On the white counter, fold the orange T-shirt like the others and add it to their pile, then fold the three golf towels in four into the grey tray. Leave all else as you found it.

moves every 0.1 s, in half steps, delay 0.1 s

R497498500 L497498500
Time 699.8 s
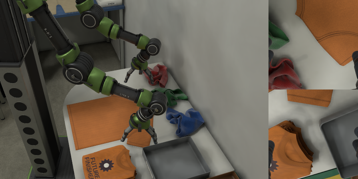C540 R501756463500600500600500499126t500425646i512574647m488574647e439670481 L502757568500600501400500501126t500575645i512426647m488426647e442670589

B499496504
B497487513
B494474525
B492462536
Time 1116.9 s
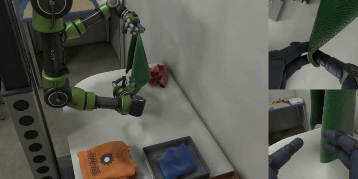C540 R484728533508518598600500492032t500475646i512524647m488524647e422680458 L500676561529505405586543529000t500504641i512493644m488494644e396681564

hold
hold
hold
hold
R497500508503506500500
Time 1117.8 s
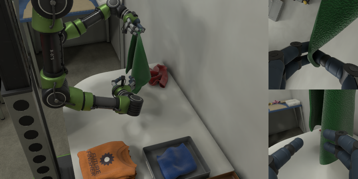C540 R483728536514517598599500486032t500475646i512524647m488524647e419680457 L500676561529505405586543529000t500504641i512493644m488494644e396681564

R487504546503540500500t500501500i500499500
R488504549504540498500
R488504549504540498500
R488504549503540500500
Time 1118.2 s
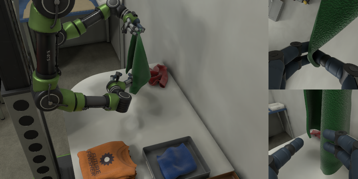C540 R482729544535516593594500465031t500476646i512524647m488524647e413678450 L500676562529505405586543529000t500504641i512493644m488494644e396681564

R489504547503540500500
R490504540501534498500
R491506531501528498500
hold
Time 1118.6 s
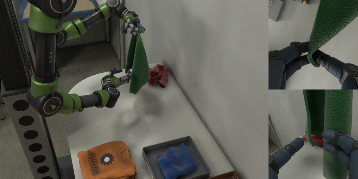C540 R482729552554514583584500445030t500476646i512523647m488524647e414677443 L500676561529505405586543529000t500504641i512493644m488494644e396681564

R494502508500508500500
R496500502
hold
hold
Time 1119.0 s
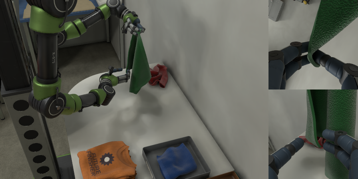C540 R481730554560514579579500439030t500476646i512523647m488524647e417677441 L500676562529505405586543529000t500504641i512493644m488494644e396681564

hold
hold
hold
hold
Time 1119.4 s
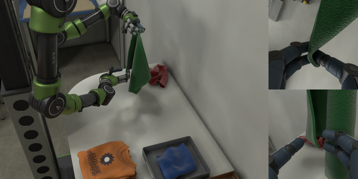C540 R481730554560514579579500439030t500476646i512523647m488524647e417677441 L500676561529505405586543529000t500504641i512493644m488494644e396681564

hold
R502498507
R505498516
R508498526
R508500529
R508500526
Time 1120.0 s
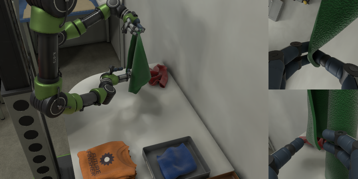C540 R482730556560514579579500439030t500476646i512523647m488524647e418678442 L500676561529505405586543529000t500504641i512493644m488494644e396681564

R507500523
R505498516
R501500511
R501498506
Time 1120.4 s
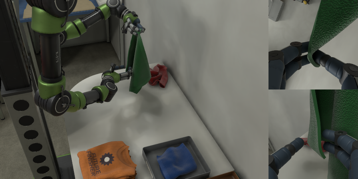C540 R484730560560514579579500439030t500476646i512523647m488524647e421679445 L500676562529505405586543529000t500504641i512493644m488494644e396681564

hold
hold
Rt500503500i500497500m500497500
Rt500507498i500495499m500496499
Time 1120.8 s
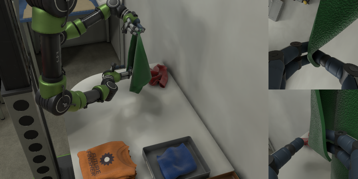C540 R484730561560514579579500439030t500476646i512523647m488524647e421679445 L500676562529505405586543529000t500504641i512493644m488494644e396681564

Rt500502500i500498500m500497500
hold
Rt500500501i500498500m500498500
Rt500505499i500496499m500497499
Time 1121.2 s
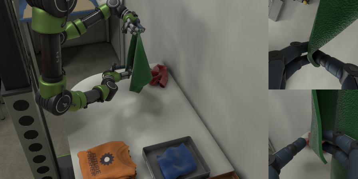C540 R484730561560514579579500439023t500480645i512520647m488520646e421679445 L500676562529505405586543529000t500504641i512493644m488494644e396681564

Rt500503500i500497500m500497500
Rt500506498i500496499m500496499
Rt500514494i500489496m500489496
Rt500502500i500499500m500499500
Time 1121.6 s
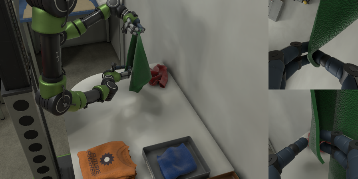C540 R484730561560514579579500439018t500483645i512517646m488518646e421679445 L500676562529505405586543529000t500504641i512493644m488494644e396681564

Rt500506498i500495499m500496499
Rt500512494i500489496m500490496
Rt500523487i500480491m500481492
Rt500520488i500482491m500482492
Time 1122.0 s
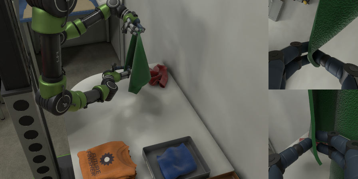C540 R484730561560514579579500439000t500493641i512509644m488510644e421679445 L500676562529505405586543529000t500504641i512493644m488494644e396681564

R499500502
Rt500519489i500483492m500484493
hold
hold
